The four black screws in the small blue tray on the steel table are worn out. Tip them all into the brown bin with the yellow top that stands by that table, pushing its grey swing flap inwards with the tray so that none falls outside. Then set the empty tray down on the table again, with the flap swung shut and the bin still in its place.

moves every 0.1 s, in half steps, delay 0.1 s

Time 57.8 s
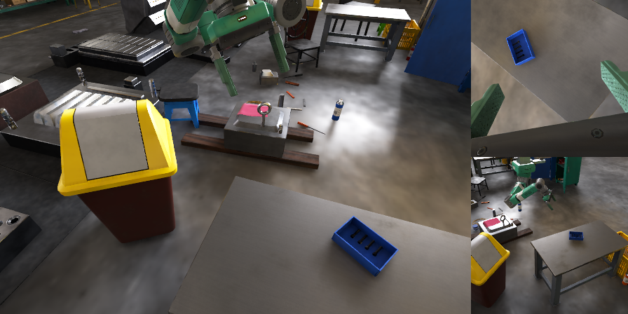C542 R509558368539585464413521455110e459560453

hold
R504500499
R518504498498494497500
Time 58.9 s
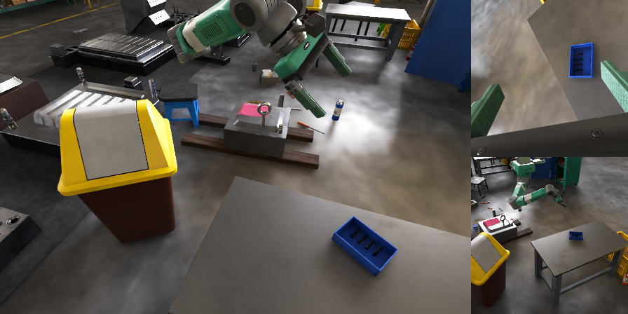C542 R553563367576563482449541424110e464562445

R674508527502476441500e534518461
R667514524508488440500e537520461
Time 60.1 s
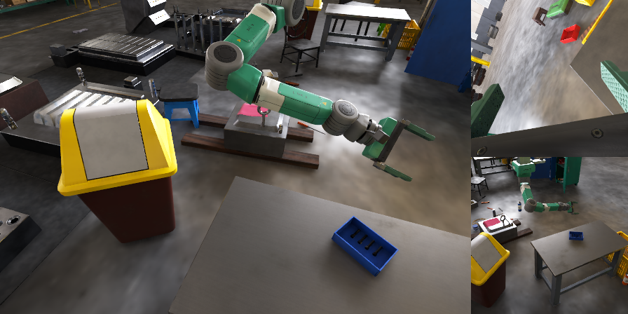C542 R619615371585532457447564444110e489571421

R461622517477510563500e536484474
R450602512479506562500e532482476
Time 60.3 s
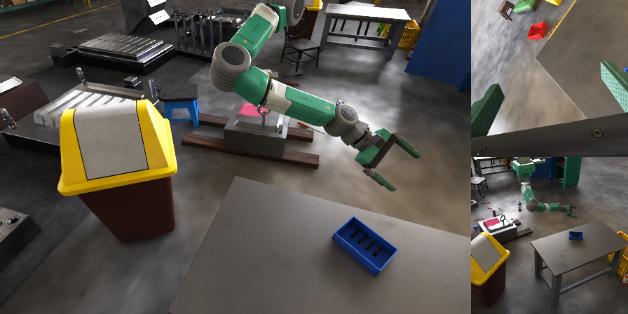C542 R616630373573546450432546442110e493570419

R449580510482504555500e532484479
R452562508484502549500e525486483
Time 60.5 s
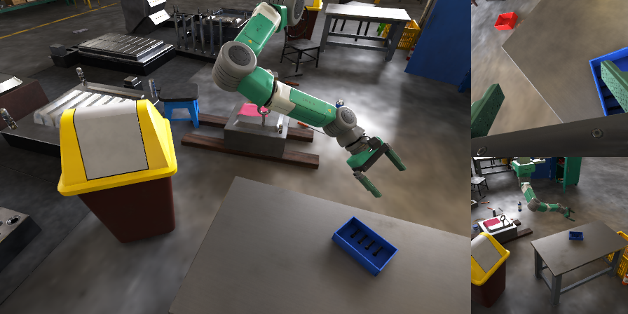C542 R611639374562557445424526441110e496569417

R458546506488500539500e520488487
R469532504493500529500e517490489
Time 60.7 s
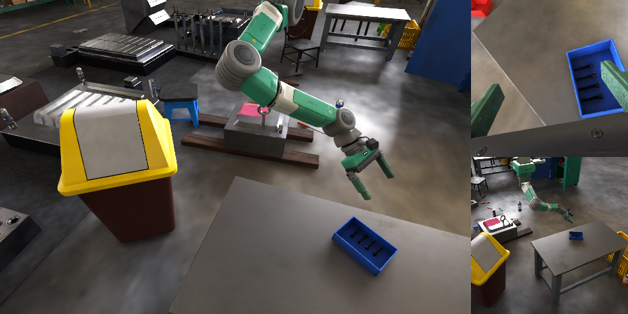C542 R606645375552563442420510440110e499568415

R481518503497500517500e510494493
hold
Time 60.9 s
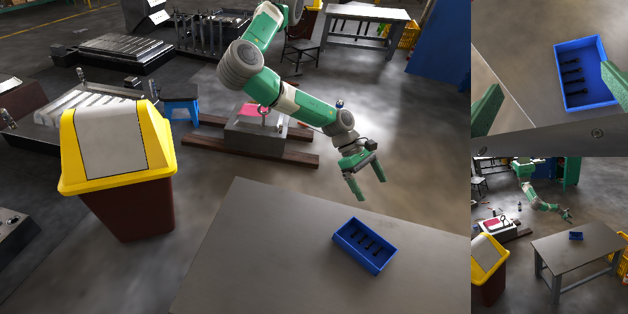C542 R603648375546566441420502440110e500567414

R497500499499500503500
R500500500
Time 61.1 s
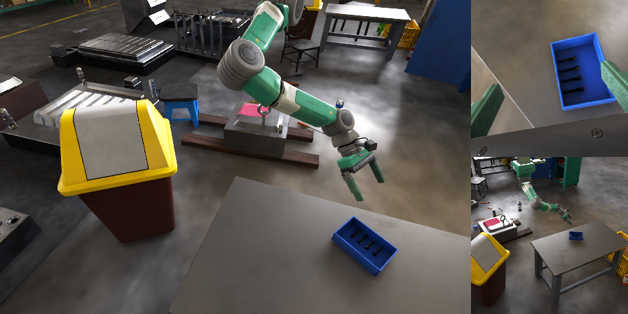C542 R602649375545566440420500440110e501567414

hold
R500502500
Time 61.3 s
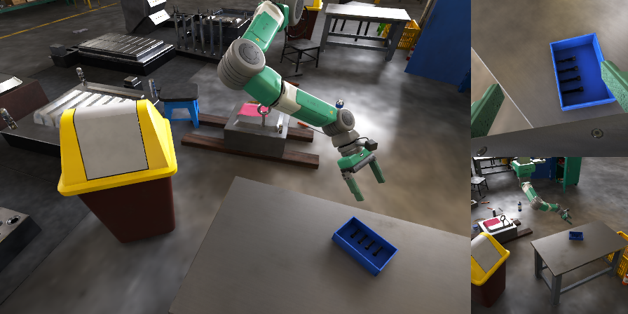C542 R603649375545566440420500440110e501567413

R500510500e498512501
R500526500e498528501
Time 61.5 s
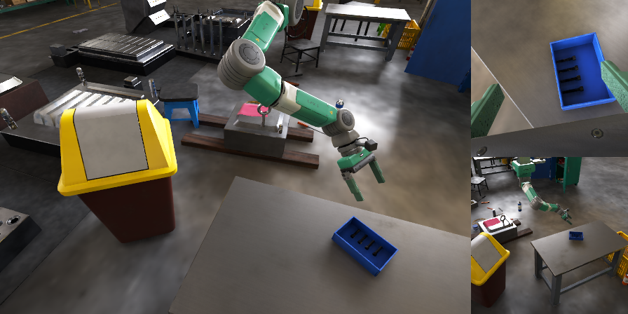C542 R602649375545567440420500440110e501567413

R500538500e498540501
R500540500e500540500
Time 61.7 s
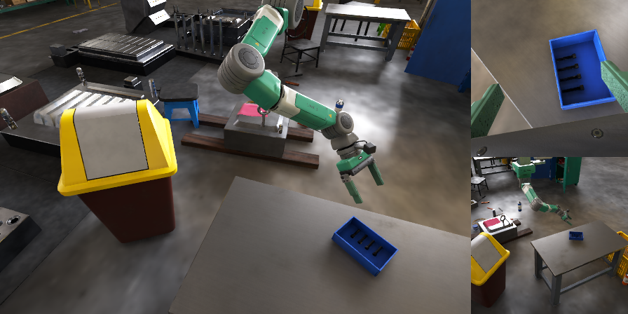C542 R603653375545567440420500440110e501570414

R500532500e500532500
R500516500e499514498
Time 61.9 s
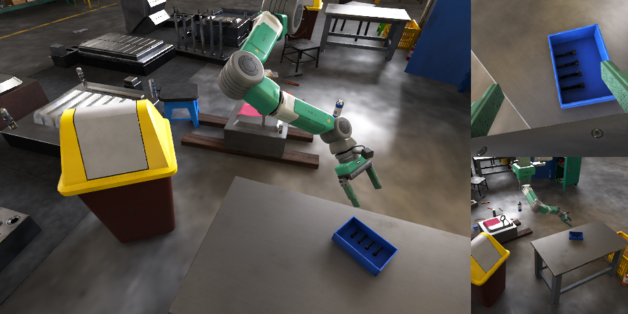C542 R603657375545567440420500440110e501574414

hold
hold
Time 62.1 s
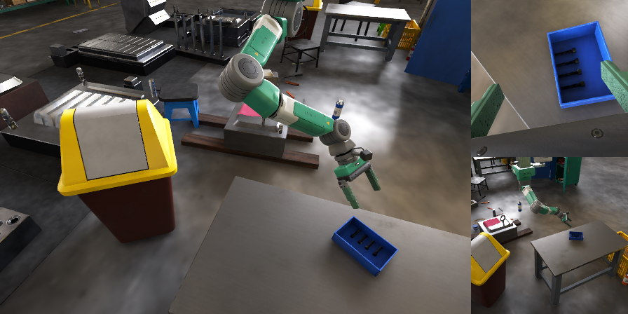C542 R602658375545567440420500440110e501576414

hold
hold
R510510486500500500460
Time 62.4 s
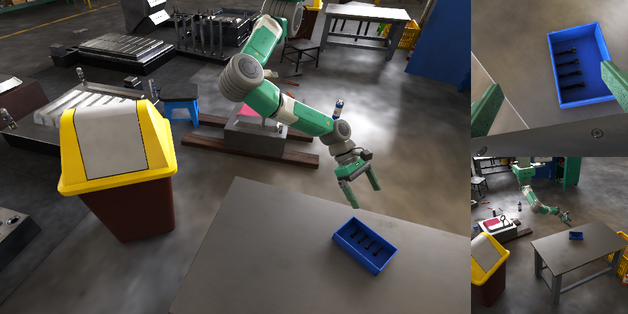C542 R603658375545567440420500440110e501576413

R520522472500500500460
R531542460499500498460
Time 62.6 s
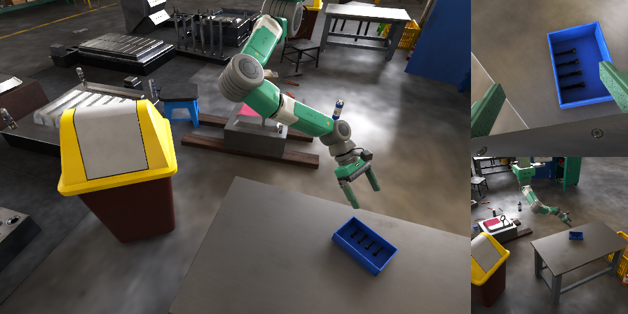C542 R603659374545567440420500440096e502576413

R535560458499500498467
R525580469
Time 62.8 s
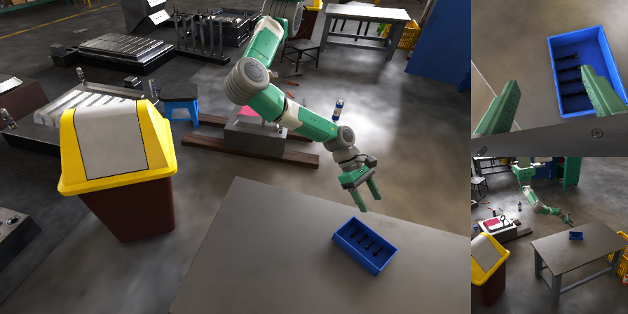C542 R606663370545566440420500440060e506579412

R513590484
R502590499
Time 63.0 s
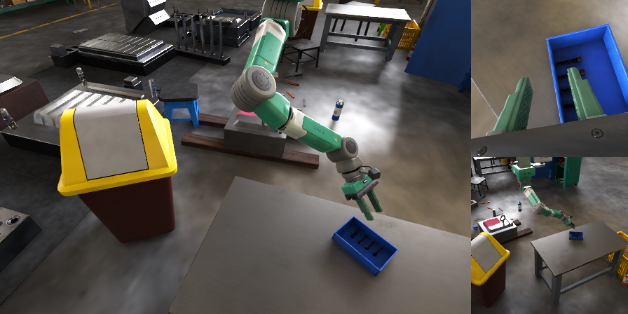C542 R609671366545566440420500440041e511585412

R499578503
R498554501
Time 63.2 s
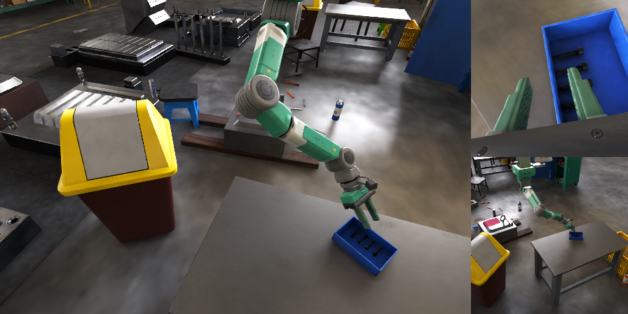C542 R610680366545566440420500440041e514592414

R500532500
R498514501
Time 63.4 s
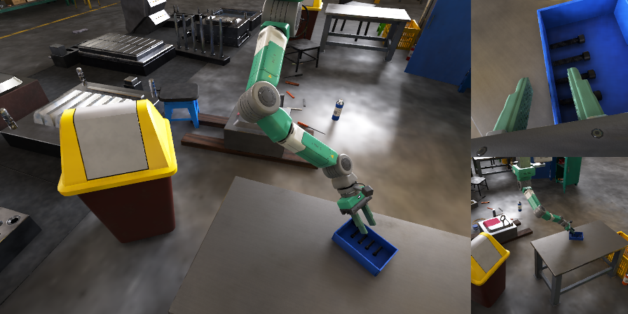C542 R610687366545566440420500440041e515596416

hold
R500500500
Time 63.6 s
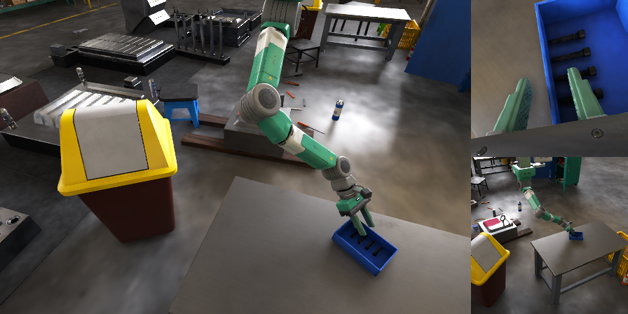C542 R610688366545566440420500440041e516598417

R500500500500500500460
hold
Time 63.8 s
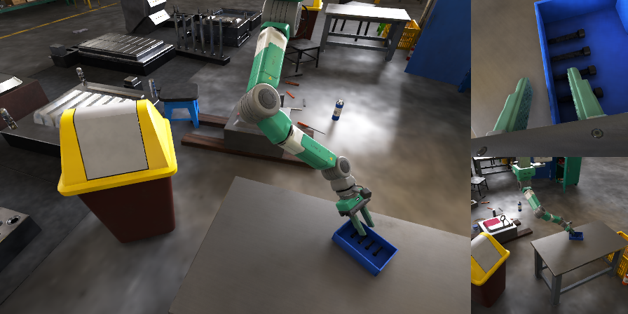C542 R610688366545566440420500440041e515598417

R500500500
hold
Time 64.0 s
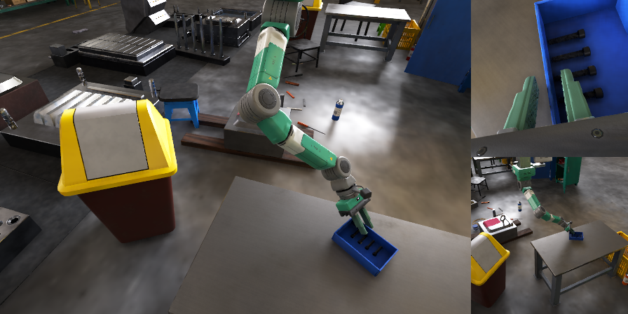C542 R610688366545566440420500440016e515598417

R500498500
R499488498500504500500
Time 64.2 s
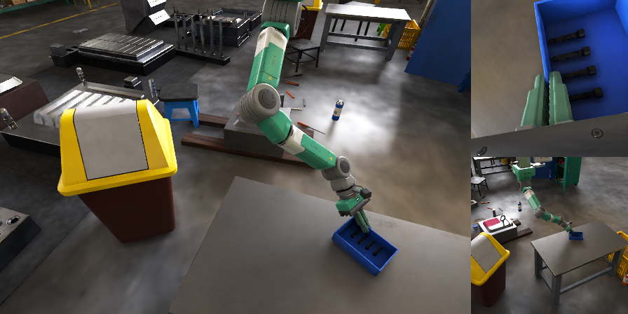C542 R610688366545566440420500440004e515598417

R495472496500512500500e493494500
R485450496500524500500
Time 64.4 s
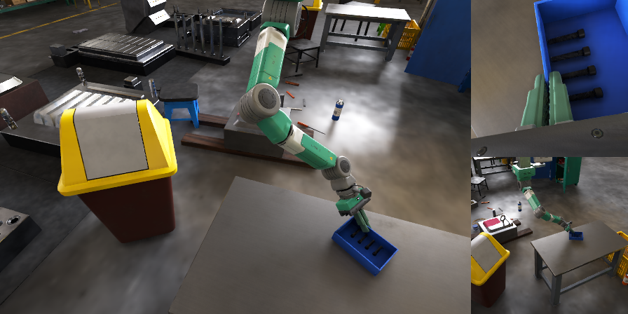C542 R609688366545566440420500441004e515597417

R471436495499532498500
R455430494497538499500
